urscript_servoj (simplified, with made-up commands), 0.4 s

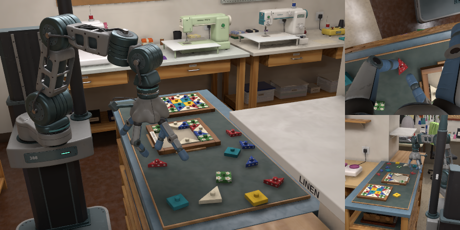R joints -26 -20 16 92 0 72 -77, 484 353 68, 0 0 -100, -53 85 0, 31, tips 0 -25 157, 123 0 138, 0 25 158, -124 0 138. Torso joints 499. Base. Camera 1373 183 547, -89 23 -39, 27 96 -4
servoj([-0.4531, -0.3409, 0.2833, 1.5974, -0.0026, 1.2601, -1.3383])
rq_move(206)
set_thumb([0.000, -0.025, 0.157])
set_index([0.123, 0.000, 0.138])
set_middle([0.000, 0.025, 0.158])
set_ring([-0.124, 0.000, 0.138])
set_torso([0.499])
set_base([0.000, 0.000, 0.0000])

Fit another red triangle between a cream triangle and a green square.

servoj([-0.4482, -0.3493, 0.2984, 1.6316, -0.0011, 1.2110, -1.3455])
set_index([0.124, 0.000, 0.138])
set_ring([-0.124, 0.000, 0.139])
set_base([0.000, 0.000, -0.0001])
